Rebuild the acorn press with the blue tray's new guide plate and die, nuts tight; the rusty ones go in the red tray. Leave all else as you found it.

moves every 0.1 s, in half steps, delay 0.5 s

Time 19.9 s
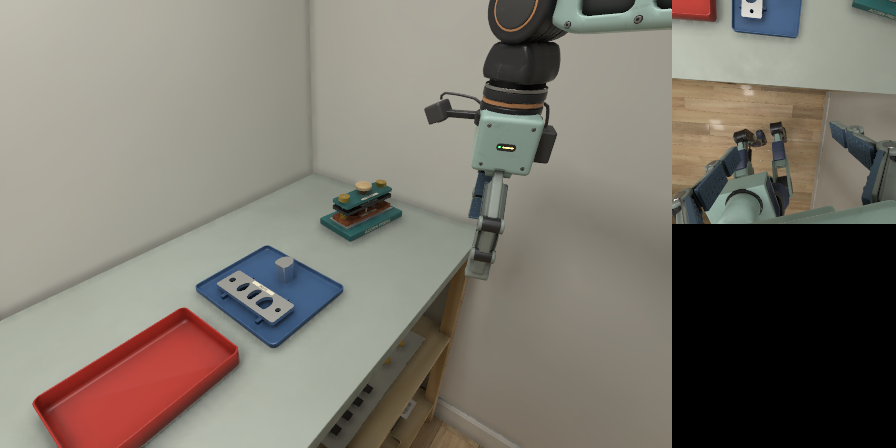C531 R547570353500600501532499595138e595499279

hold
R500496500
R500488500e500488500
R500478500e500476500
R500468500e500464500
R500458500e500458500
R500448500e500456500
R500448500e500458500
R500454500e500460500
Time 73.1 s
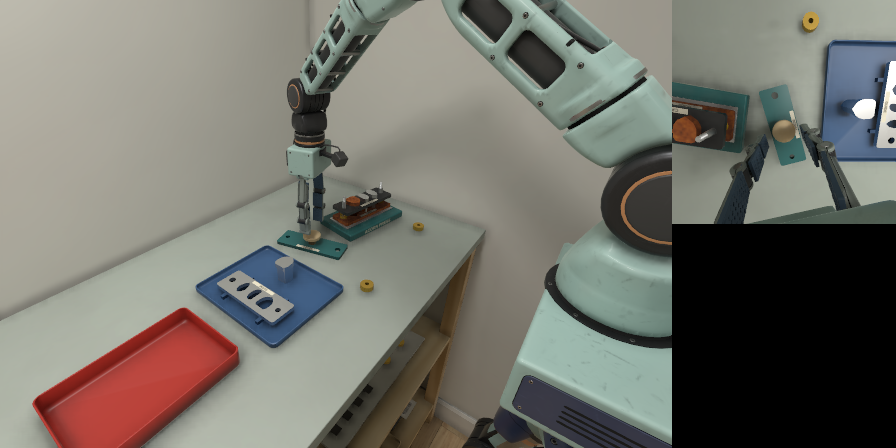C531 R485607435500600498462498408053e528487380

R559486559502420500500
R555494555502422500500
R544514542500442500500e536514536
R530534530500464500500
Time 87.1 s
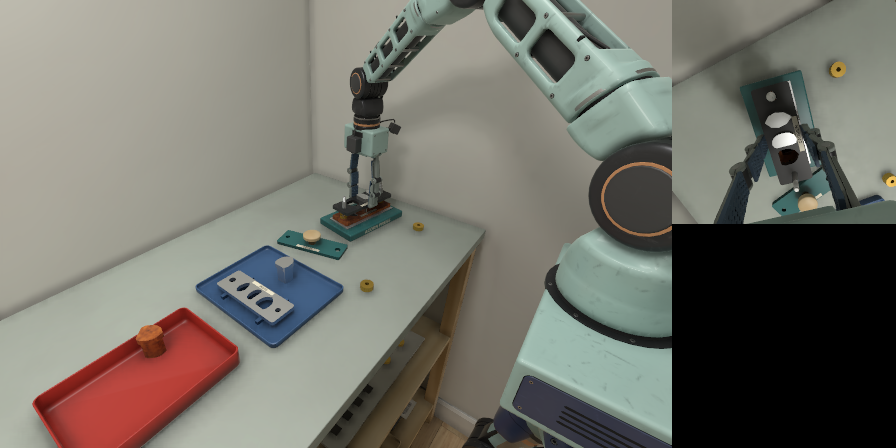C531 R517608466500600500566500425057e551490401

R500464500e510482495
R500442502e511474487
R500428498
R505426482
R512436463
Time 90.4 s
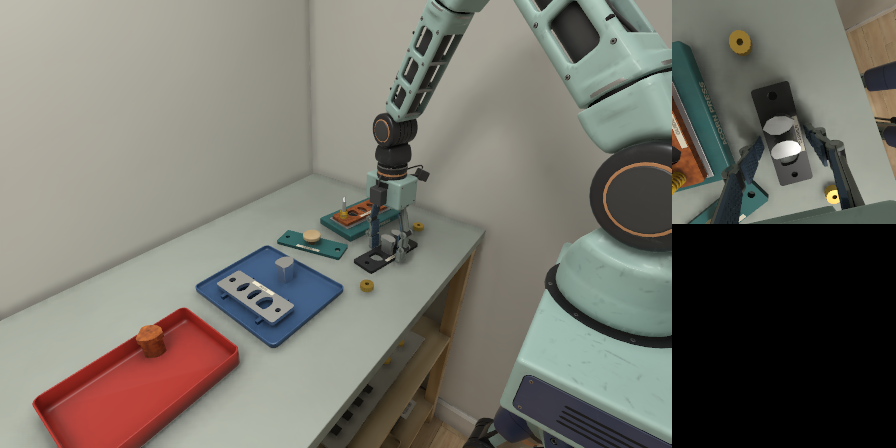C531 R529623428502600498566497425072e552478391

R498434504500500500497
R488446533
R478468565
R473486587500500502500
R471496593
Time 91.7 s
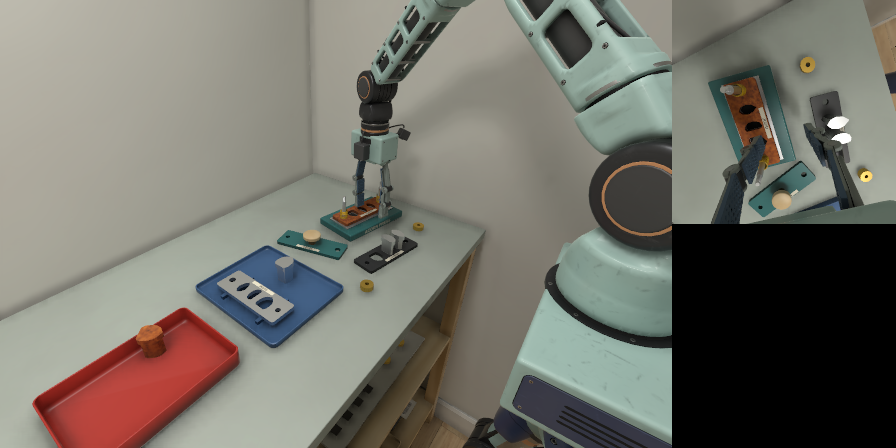C531 R520608455501600499566498425069e553483396

hold
hold
hold
hold
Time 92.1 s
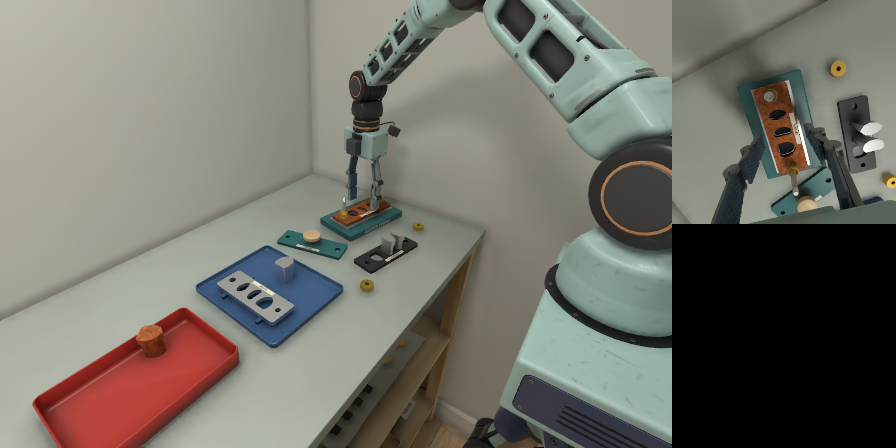C531 R517610466500600499566499425069e552492402

hold
R500510500
R502522500
R502526500
R500520500
R500510500
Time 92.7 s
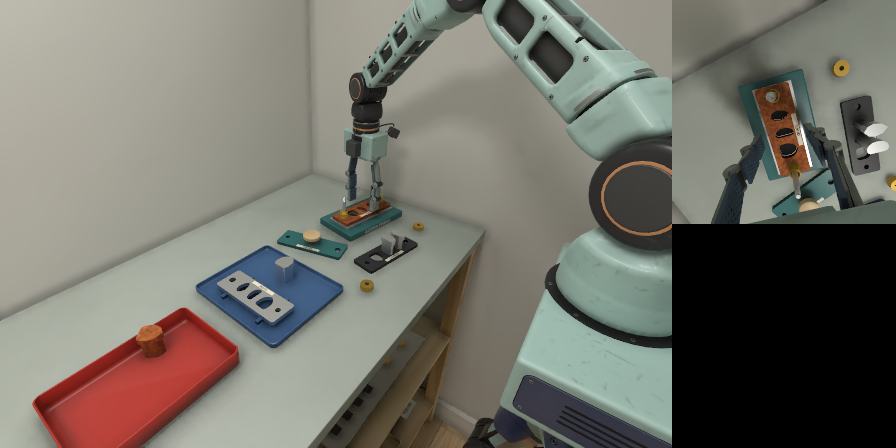C531 R517611466500600500566500425069e552492402

hold
hold
R500500500500500500479
hold
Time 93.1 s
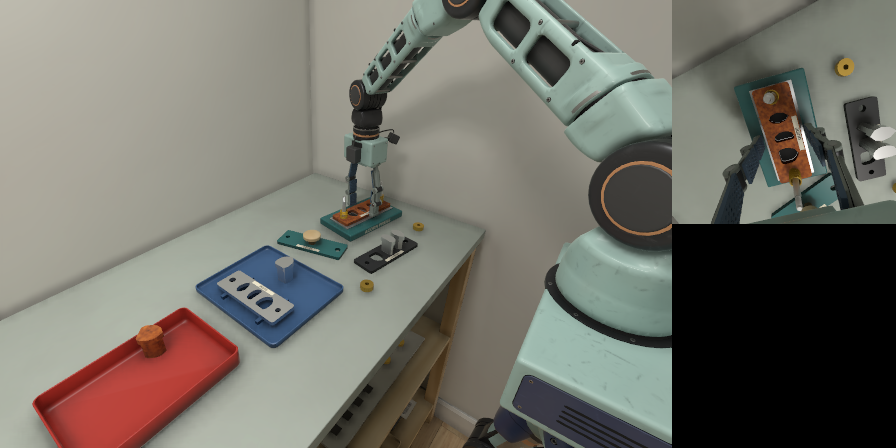C531 R517615466500600500566500425069e551494403

hold
hold
hold
hold
hold
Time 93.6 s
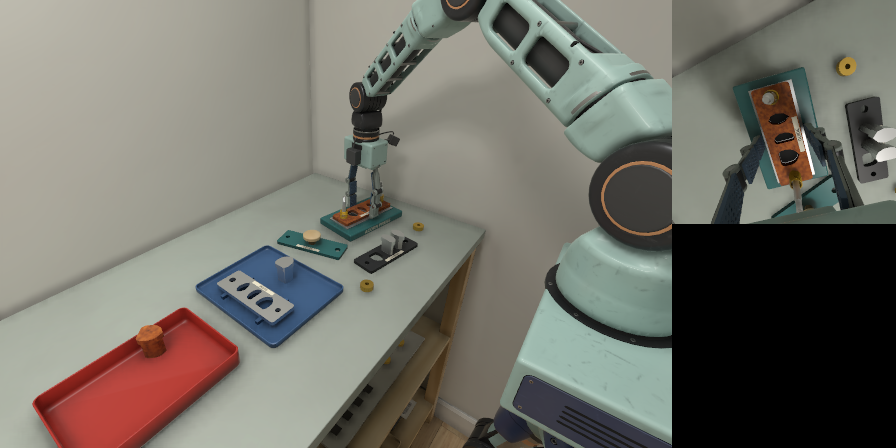C531 R517616466500600500566500425069e551495403

hold
R500482500
R500464500
R500444500
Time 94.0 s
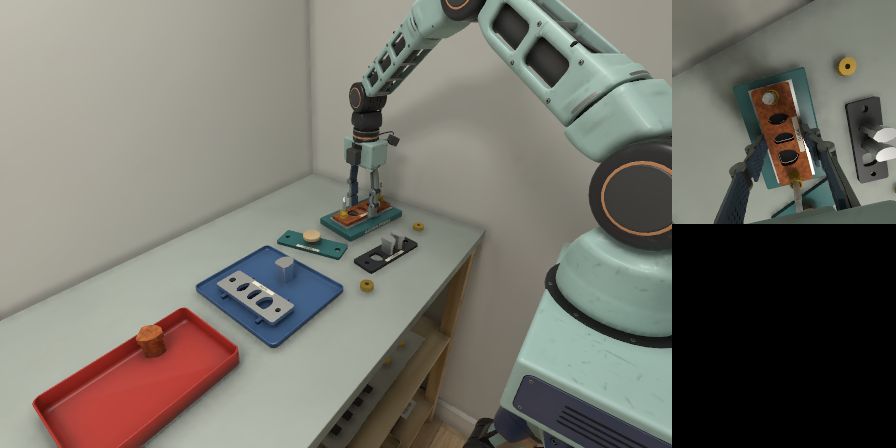C531 R517616466500600500566500425057e551495403

R500432500
R500430500
R498434498
R487438483
R474444465500498500500
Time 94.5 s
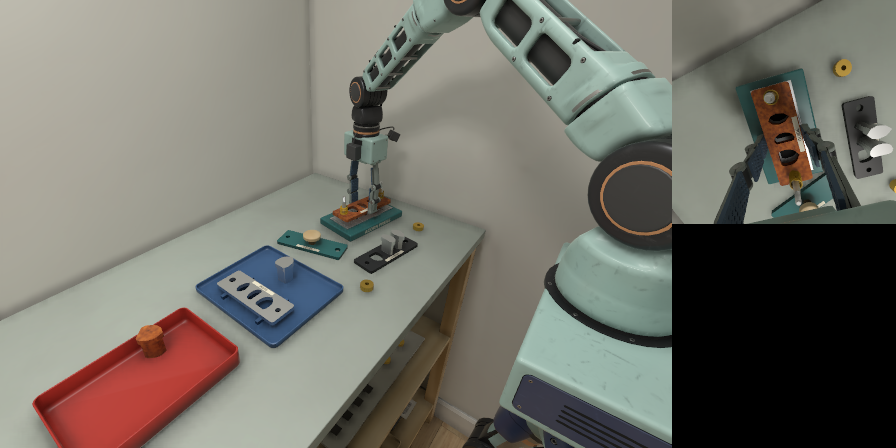C531 R517611466500600500566500425057e551493402

R457468438500496500500
R446496419e484472463
R441508411500496498500e478476463
R441506411
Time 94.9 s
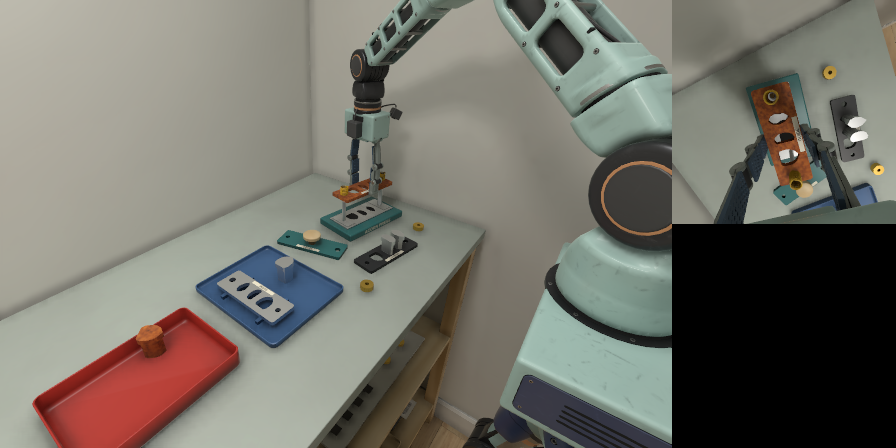C531 R517597466500600500566500425057e553486398

R439506411498496500500
R439508411498496500500
R439506411498496500500
R441504411500496500500
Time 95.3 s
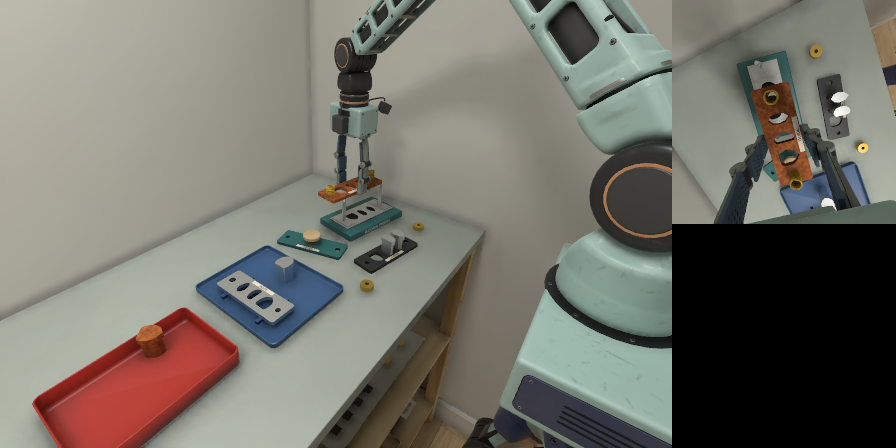C531 R507593451500600501568500426057e551479390

R439506411500496502500
R439508409498496500500
R441506413498496500500
R439506411500496500500e470502468
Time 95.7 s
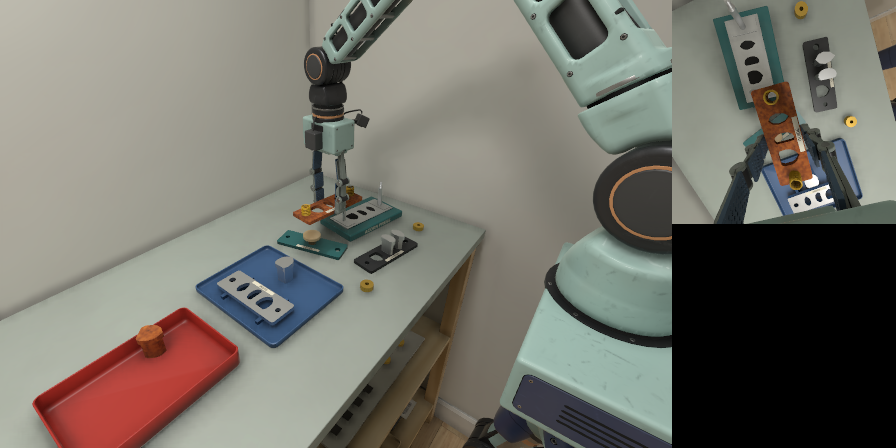C531 R493595432501600500570500428057e544475382

R439506411500496500500e470506468
R441506411e468508466
R439508411500496500500e466510464
R441506413500496500500
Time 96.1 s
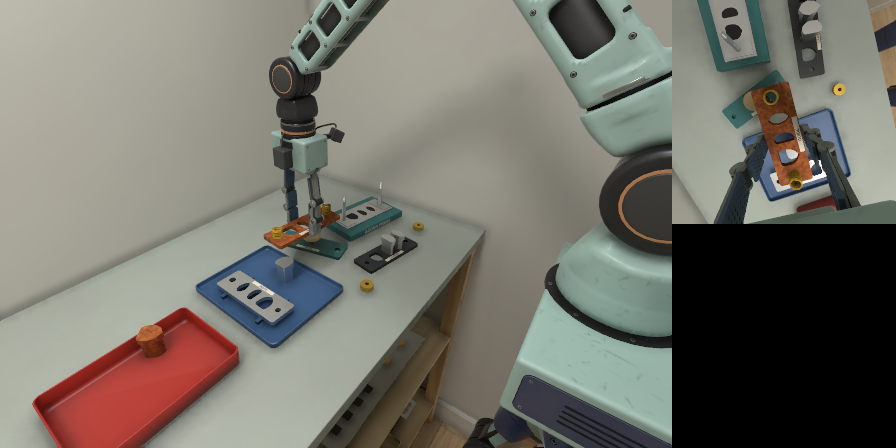C531 R480597412501600500572499431057e538473373

R439506409500496502500
R439506411500496502500
R439508411
R439506413498496500500
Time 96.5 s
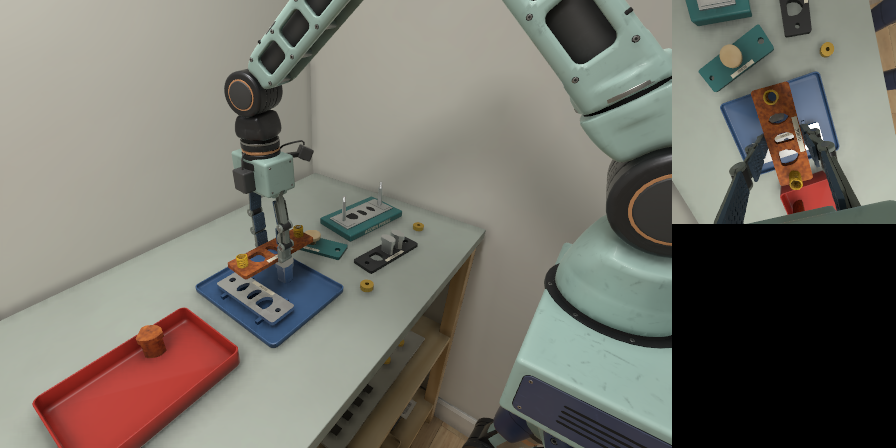C531 R467599392501600500574499432057e530475366

R441506413
R441506413500496502500
R441506411500496502500e464534464
R439508411500496502500
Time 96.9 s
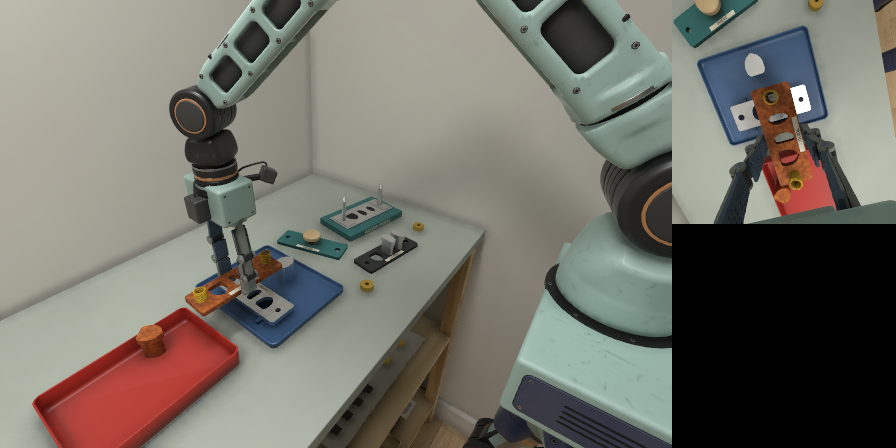C531 R453602372501600500576499435057e522478357

R446516423500496502500
R457524436
R474528463
R489528485
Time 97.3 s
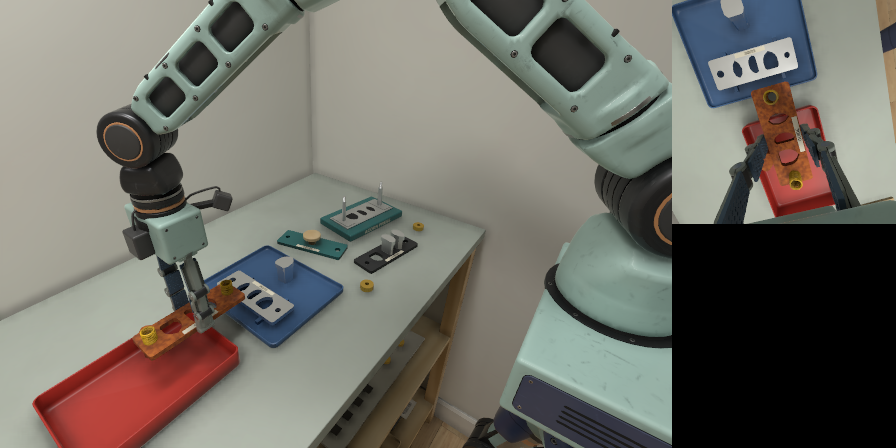C531 R440604352501600500577499437057e513485348

R498516500
R502502502500498500500
hold
R500496500500500500500
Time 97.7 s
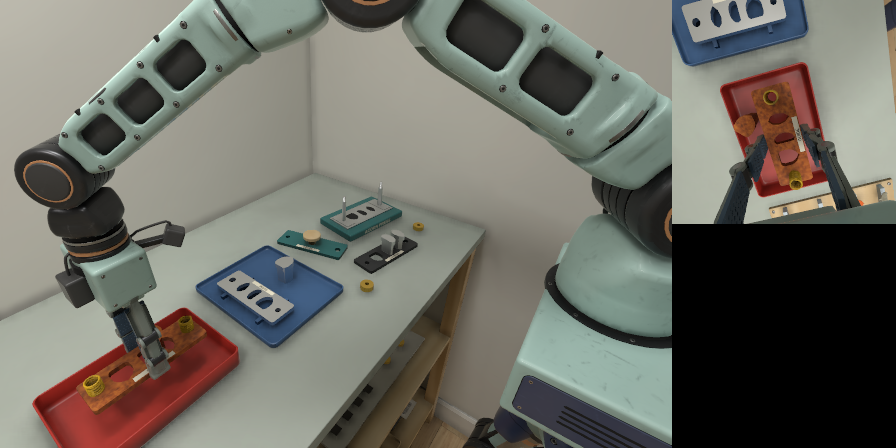C531 R430609336501600500579499438057e506494340

R500496500
hold
hold
hold
